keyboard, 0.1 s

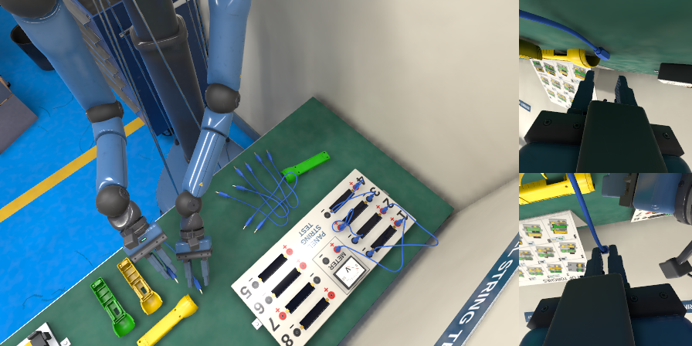R -236 845 134, 54 54 -64, 76 2 65, 12. L -180 961 124, 10 50 -86, 99 -1 12, 34. Base. Camera 1011, -1 90 44, 100 1 0

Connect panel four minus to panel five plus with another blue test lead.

R> a1 r13 w1 e2 x12 L> a4 f1 w1 q1
